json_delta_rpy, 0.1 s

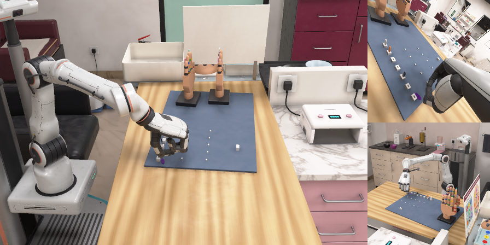R 582 -181 37, 3 2 -100, 90 44 4, 0, tips 24 56 154, 27 74 157, 10 62 97, -14 58 87, -31 57 78. Base. Camera 728 -1307 823, -8 86 -50, 100 8 -2

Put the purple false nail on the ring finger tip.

{"arm": {"position": {"x": -1.8, "y": -0.4, "z": -0.7}, "thumb": {"thumb_x": -0.1, "thumb_y": -1.0, "thumb_z": 0.0}}}
